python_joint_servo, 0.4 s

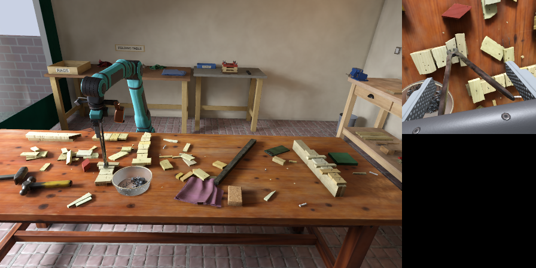R joints 4 16 75 -6 103 -101, 762 -69 1021, -24 -8 -97, -96 -11 24, 104. Base. Camera 1882 379 1543, -90 3 -44, 2 100 4
arm.servo_j([0.068, 0.272, 1.307, -0.099, 1.792, -1.771])
arm.gripper.move(0.104)
base.move(0.000, 0.000, 0.000)

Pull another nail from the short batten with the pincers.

arm.servo_j([0.068, 0.271, 1.309, -0.098, 1.791, -1.771])
arm.gripper.move(0.054)
